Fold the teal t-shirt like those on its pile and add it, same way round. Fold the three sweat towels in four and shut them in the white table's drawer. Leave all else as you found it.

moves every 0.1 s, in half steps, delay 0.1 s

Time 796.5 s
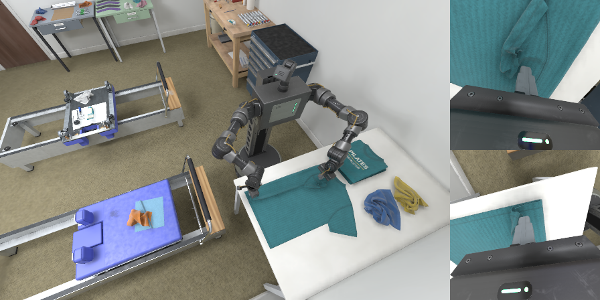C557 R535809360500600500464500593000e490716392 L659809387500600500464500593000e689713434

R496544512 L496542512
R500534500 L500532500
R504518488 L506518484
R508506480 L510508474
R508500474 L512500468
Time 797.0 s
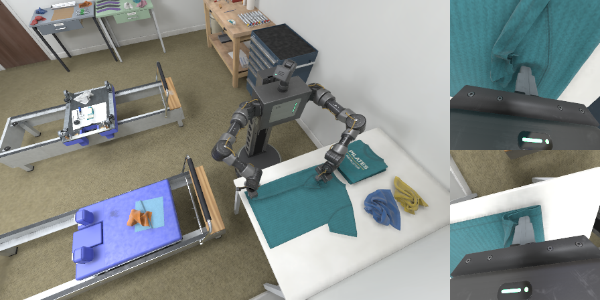C557 R535818360500600500464500593000e489722391 L659818387500600500464500593000e689719433

R508500474 L514498466
R508500474 L514500466
R508500474 L514500466
R508500474e526494490 L512500466
R508500474 L512500466
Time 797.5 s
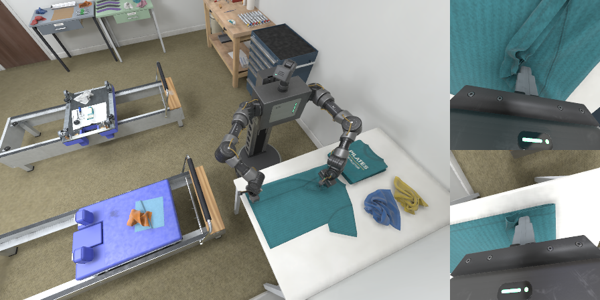C557 R537818353500600500464500593000e494722389 L663818379500600500464500593000e684721431

R508500474 L514502466
R508500474 L514500466
R508500474 L514500466
R508500474 L512500466
R508500474 L512502466e454532488
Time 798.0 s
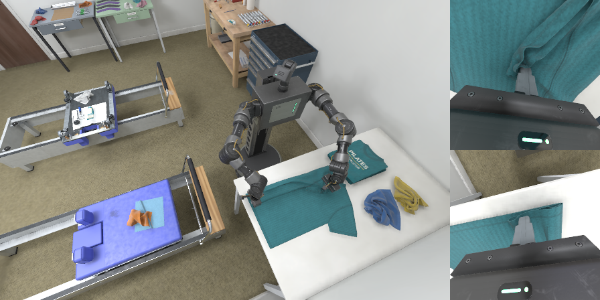C557 R539818347500600500464500593000e500722387 L666818370500600500464500593000e676725428

R508500474 L512500470e452536490
R508488474 L510486478
R508474476500500500510 L504470488500500500510
R510454472 L502452498
R512444468500500500525 L500444506498500500523
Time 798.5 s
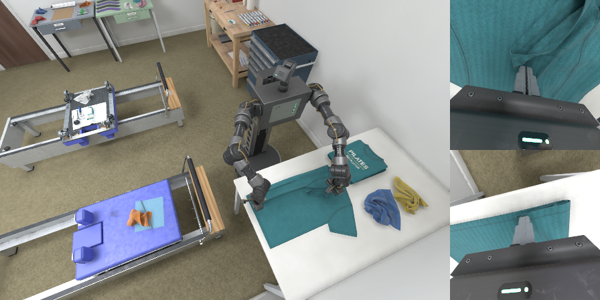C557 R541815340500600500464500593000e506721385 L668814364500600500464500593008e666729426

R516436460 L498440510
R516440458 L496444510500500500500
R512460472 L498464508
R506486490
hold
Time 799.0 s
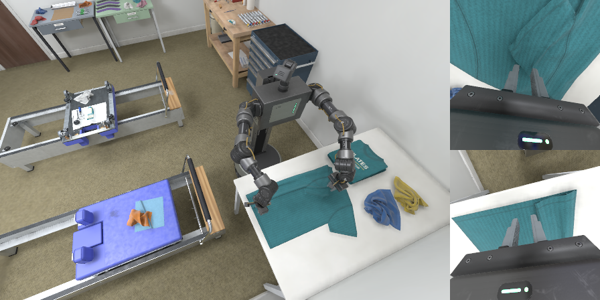C557 R545802331500600500464500593025e516715383 L668802366500600499464501593025e671718428

hold
L500500500
R500500500500500500497 L500500500500500500497
R504500506 L498500508
R514502516500500500493 L496500522500500500491
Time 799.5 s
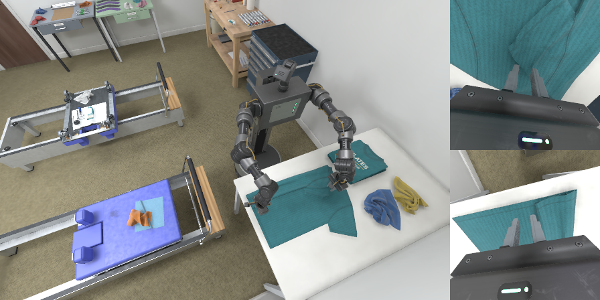C557 R545802331500600500464500593022e517715383 L668802366500600500464500593025e671718428

R528502528 L494502538
R538504540498500500494 L490506552500498500494
R544510548 L486510558
R542514550500500500497 L486512558502500500496
R540518550e500502500 L486518558
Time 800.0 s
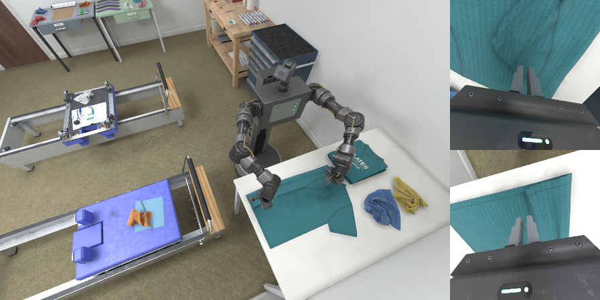C557 R553804340500600499464501593004e514715384 L665804378500600500463501593003e684714432

R538522550500500500495e500502500 L486522556502500500495
R536524550 L486524554
R534524550 L488524550
R528532548 L486532546
R520540544 L486540540
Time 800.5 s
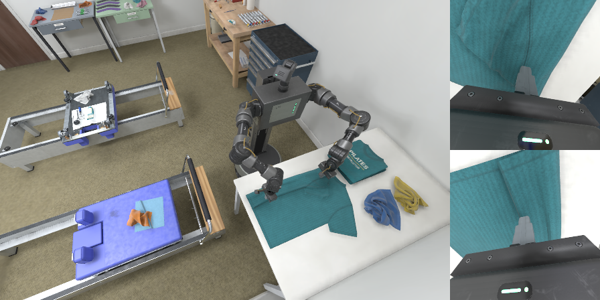C557 R562810353500600499464501593000e514717384 L662809391501600500463500593000e694715436

R510542534 L490542530
R502536520 L494536520
R498524514 L496524516
R494510516 L494510518
R492500520 L492502522
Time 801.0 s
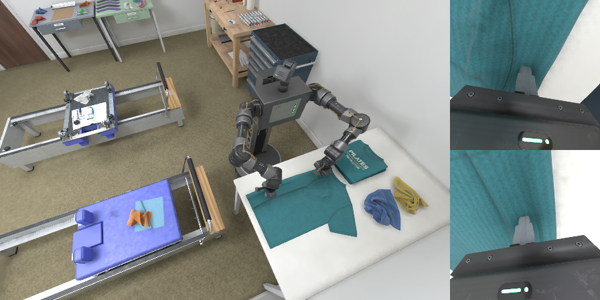C557 R564819360500600499464501593000e514723383 L659818398501600501463500593000e697721437

R492498522 L490500524
R492500522 L490500522
R492500520 L492500522
R492500520 L492498522
R492500520 L492498522
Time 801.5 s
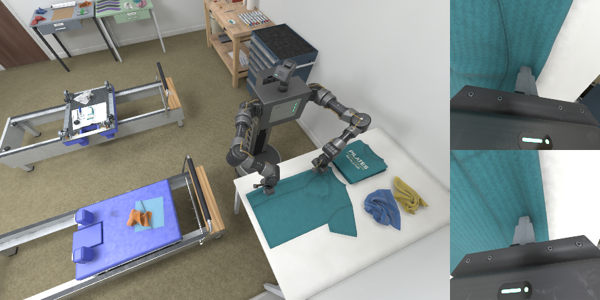C557 R562818366500600499464501593000e510723384 L657818404501600501463500593000e699722438

R494500516 L494498516
hold
L500500502
hold
hold
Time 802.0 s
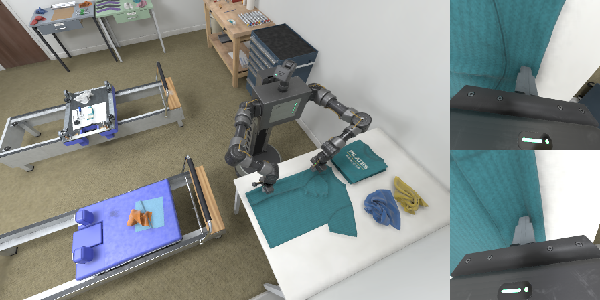C557 R561819368500600499464501593000e508723384 L656818406500600501463500593000e699721438

L500500502
R500500502 L498500504
R498500506 L496502510498502502500
R496498510502500500500 L494502516
R496498512 L494502518
R496498514 L494500518
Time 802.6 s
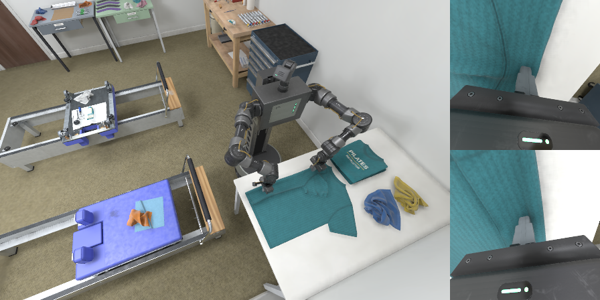C557 R560819369500600500464500593000e508723384 L655818408500600500464500593000e701722439

R496500512 L494500518
R496496510 L494498516
R498488506 L496488508
R496474500500500500510e494476504 L500474500500500500510
R492456490 L504456488
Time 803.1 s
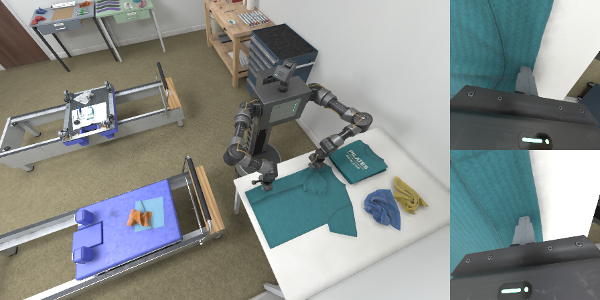C557 R559817372500600500464500593000e506723385 L654818412500600500464500593000e701721439

R480444478500500500525 L504444474500500500525
R460440462 L506440450
R442444446500500500516e466458518 L510444430500500500514
R430458438e466466518 L512458416
R430474434e474478514 L516472408500500500506
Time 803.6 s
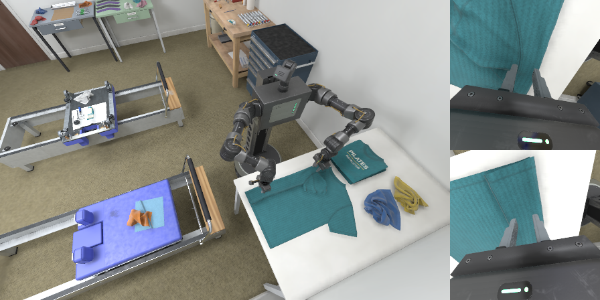C557 R552804364500600500464500593034e500713388 L656804402500600500464500593038e699713439

R436490438e482496508 L520488406
R448496446 L518496414
R470500470 L510500450
hold
hold
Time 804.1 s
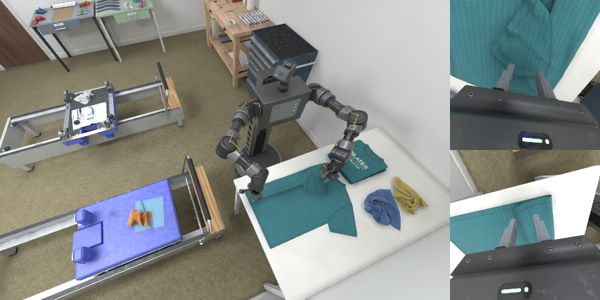C557 R538801350500600501464499593034e496711390 L659801381499600500464500593044e687712434

R504498502
hold
L500502498
L500502498
L500502500
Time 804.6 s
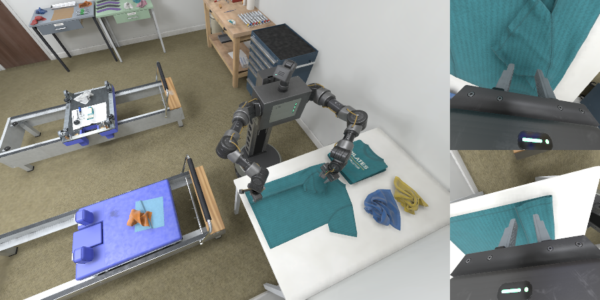C557 R538801350500600500464500593034e496711390 L660801382499600500464500593044e687712434

hold
hold
hold
B501500500
B508500500
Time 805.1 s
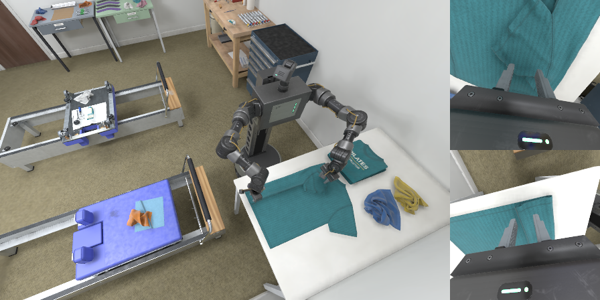C557 R538801350500600500464500593034e496711390 L660801381500600500464500593044e687712434

B521500500
B534500500
B546500500
B554500500
B562500500
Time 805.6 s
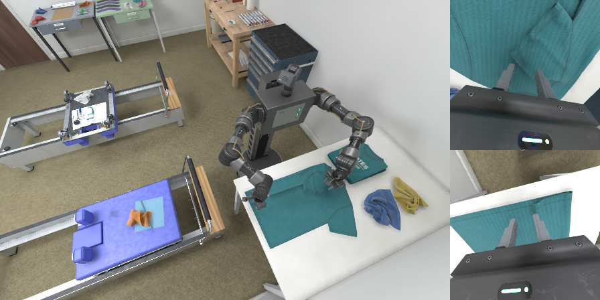C557 R543801336500600500464500593034e500711378 L665801367500600500464500593044e691712422

B564500500
B565500500
B563500499
B558500499
B550500500
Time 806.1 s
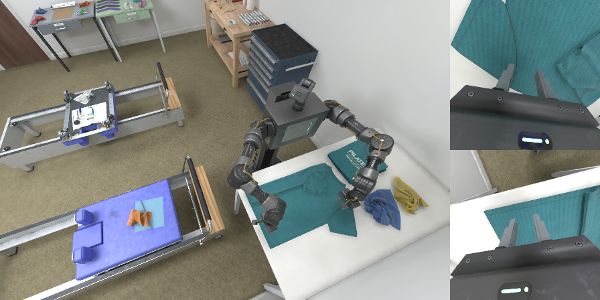C557 R554801304500600500464500593034e511711347 L676801335499600500464500593044e702712391

B541500500
B529500500
B516500500
hold
hold
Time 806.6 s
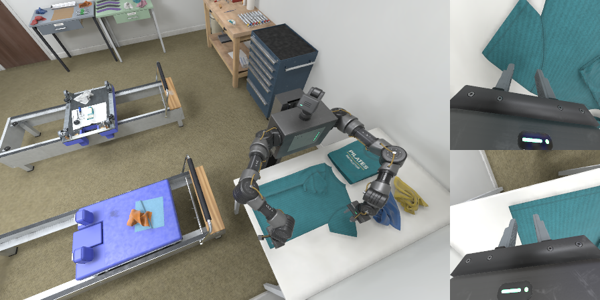C557 R560801288500600501464499593034e518711329 L682801320499600500464500593044e709712373

hold
hold
hold
hold
hold
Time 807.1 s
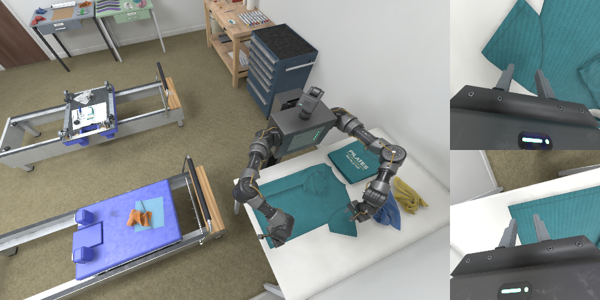C557 R560801289500600500464500593034e518711329 L681801320499600500464500593044e709712373

hold
R502502500 L504502494500506500500
R502508496 L508508484500514500497
R504514494 L512514474500522500500
R504518494 L514516468500526500500
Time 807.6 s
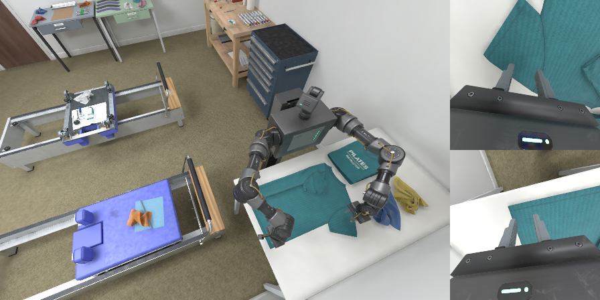C557 R560802289500600500464500593034e518712329 L682802319499600500470500596044e708712372

R504518494 L516518468500530500495
R504518494 L516518466500530500495
R504518494 L518518466498530498500
R504518494 L518518464498530498497
R504518494 L518520466500530500500
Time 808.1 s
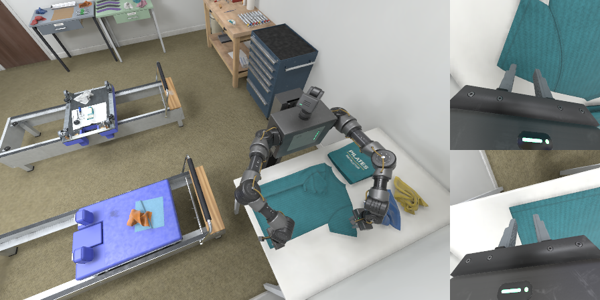C557 R561807287500600500464500593034e520715327 L687807310500600500496500600033e699716369

R504518494 L516518466500530500500
R504514496 L514514472498524500500
R504510496 L510510480498518500500
L508504490500510498500
hold
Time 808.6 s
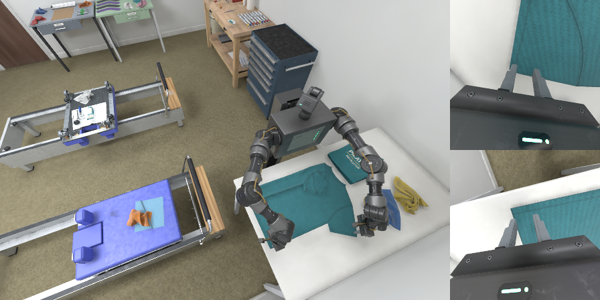C557 R562810286500600500464500593034e522717326 L690810303500600500518500598033e690723366

L500500500500500500500
hold
R500500500
R500504500 L500504500
R500510500 L500508500
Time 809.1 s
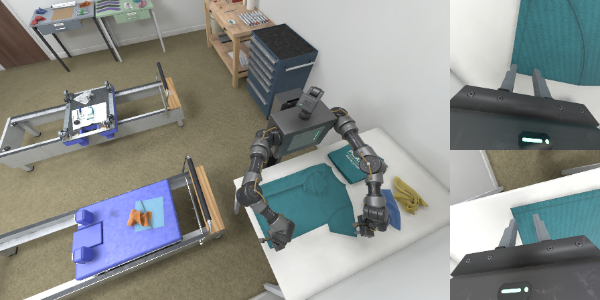C557 R562810286500600500464500593034e523717326 L690810303500600500519500598033e689724366

R500512500 L500512498
R500512498 L500512498
R500510498 L500512498
R500510498 L500510498
R500510498498500500500 L500512498
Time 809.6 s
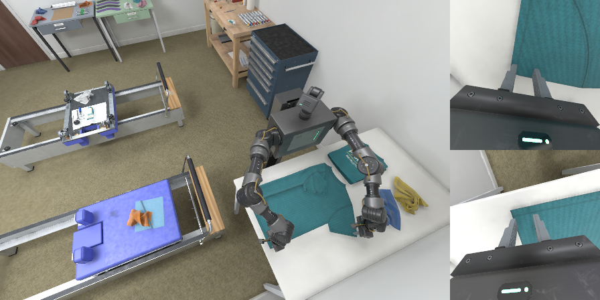C557 R562813286500600500464500593034e523719326 L690813302500600500519500598033e688726365

R500512498 L500512498
R500512498 L500512500
R502512498 L502510498
R502510498 L502510498
R500510500 L500512498
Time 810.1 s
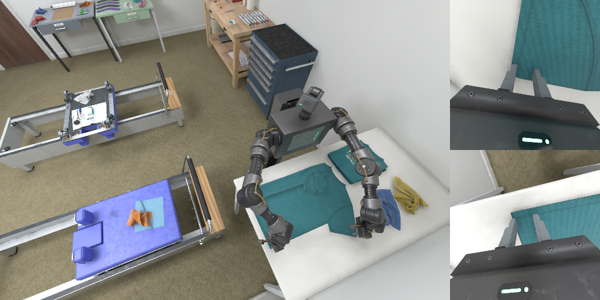C557 R562817285500600500464500593034e524721325 L690816302500600500519500598033e687729365

R500512500 L500512500
R500512500 L500512500
R500512500 L500510500
R500510500 L500512500
R500510500 L500510500
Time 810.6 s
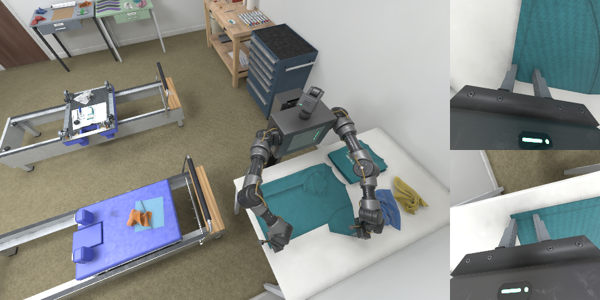C557 R562820285500600500464500593034e524723325 L690820301500600500519500598033e686732365

R500500500 L500498500
hold
L500500500
hold
hold
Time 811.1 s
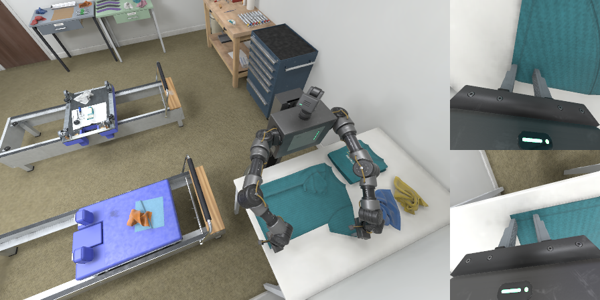C557 R562820285500600500464500593034e524723325 L690820301500600500519500598033e686733365

hold
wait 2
R500502500 L500504500
R500504500 L500506500
R500506500 L500506500
R500506500500500500493 L500508502500500500493
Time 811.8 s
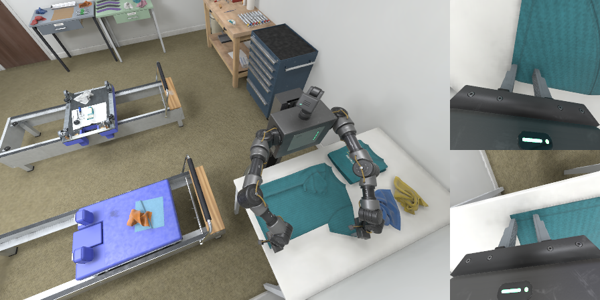C557 R562820285500600500464500593034e524723325 L690820301500600500519500598033e685733365

R500506502
R498508504500500500490 L502508506500500500490
R498508506 L502508506
R498508506500500500493 L502508506502500500494
R498506506 L502508506
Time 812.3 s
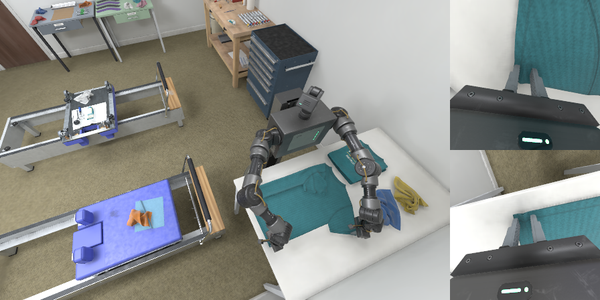C557 R562820286500600499464501593018e524723325 L691820302500600499519501598018e687732365

R498508504500500500496 L502508506500500500495
R496508506 L502508508
R496508506500500500496 L502508508502500500496
R496506506 L502508506
R496508506502500500495 L500508506502500500495
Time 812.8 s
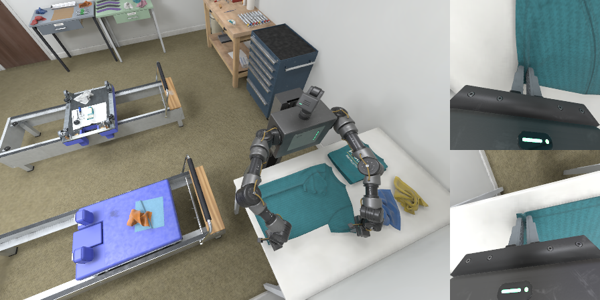C557 R561820287500600499464501593008e522723326 L691820304500600499519501598007e690730366

R496508506 L502508508
R498508506 L502508508
hold
hold
hold
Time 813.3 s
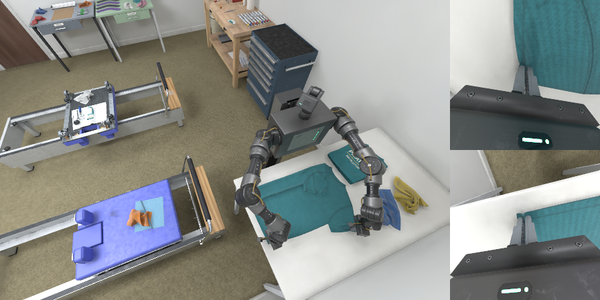C557 R561820288500600499464501593004e521723326 L691820305500600499518501598004e692729366

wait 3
R498502502 L500496502
R498498502 L500480502
R498490502 L498458504
R498482504500498500500 L496442510
R498478506 L496436516500498500500
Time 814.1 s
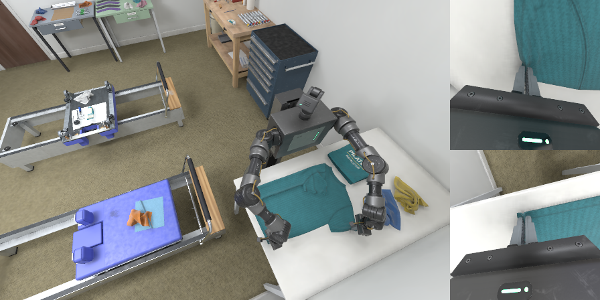C557 R560819288500600500464500593004e521723326 L691814306500600500518500598004e693725366

R498480508498500500500 L494436520500494500500
R498480508494500498500 L492440522500490500500
R498482508492500496500 L490444526500484500500
R496482510490500496500 L488446534498482500500
R496482514490500496500 L486448538498482500500
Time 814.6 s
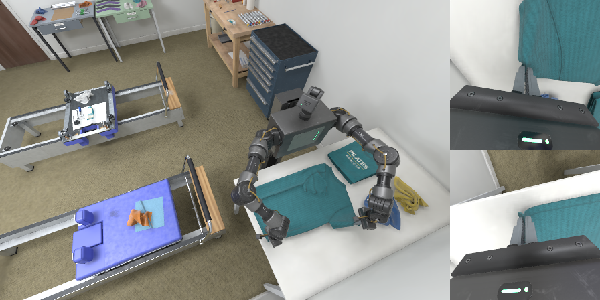C557 R560814290502600496463505593004e516720328 L689799311500600499509501600004e700711370

R496484516490500496500 L486454542498482500500
R494486514490500496500 L484458544500480500500
R494488514490500496500 L482460546500480500500
R494488516490500496500 L480464548498482500500
R494490518490500496500 L480468554498482500500
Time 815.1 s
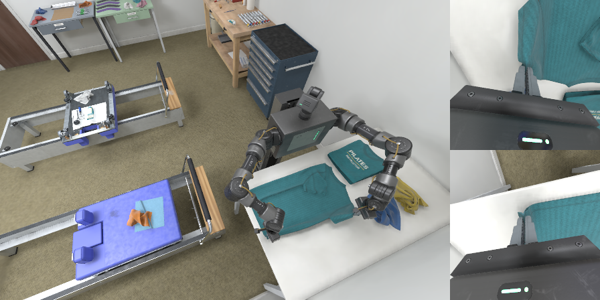C557 R558810294505599487464514592004e508719332 L684787322501600498492502600004e709700376

R494490518492500496500 L482472554500482500500
R494494518492500498500 L480480554500482500500
R492498518490500498500 L478486558498482502500e520472522
R492498520490500496500 L478490560498482500500e516472522
R492498522490500496500 L478490562500482500500e516480518
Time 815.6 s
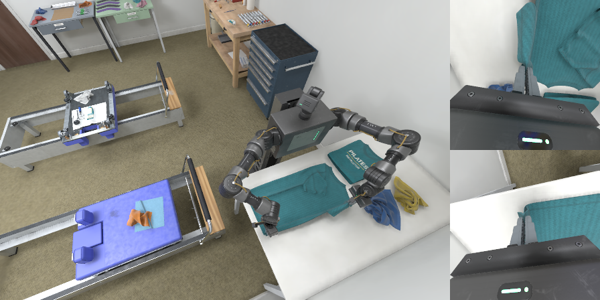C557 R557808299508597478464523590004e500719337 L679782337501600496477505597004e717694382

R492498520490500496500 L476494562500482500500e516492514
R492498518490500496500 L478496558498482502500e514492512
R492500518490500496500 L478500558500482502500
R494500520490500496500 L478502560500480500500
R494504520490500496500 L478510560498480500500
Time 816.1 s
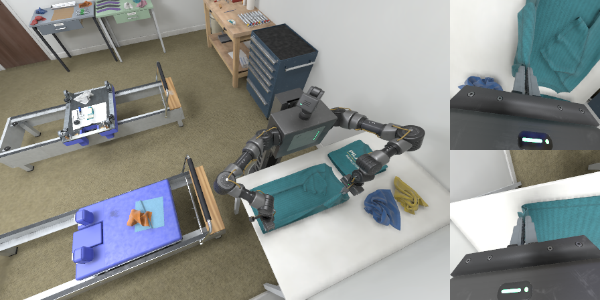C557 R555808304511595470465532588004e493720342 L673780352502600495461506592004e720690386

R494504518490498496500 L478516558498480500500
R492508518490498496500 L480524556498480502500
R494510516490500496500 L480528554498480502500
R494510516490500496500 L480530552498480502500
R494510516488500496500 L480532550500480500500
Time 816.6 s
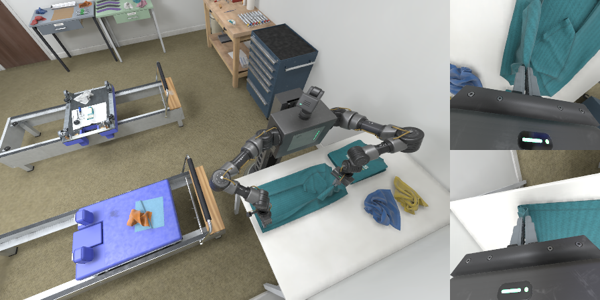C557 R553810308515591462466541585004e487724347 L667786367502600493445508583004e720692385

R494512516488500496500 L482536546500480500500e476516480
R494514514488500494500 L482542546498480500500e472520476
R496516514490500494500 L484546542498480502500e472530474
R496514512490500496500 L486548540498482502500e470536472
R496514512490500496500 L488552536498484502500
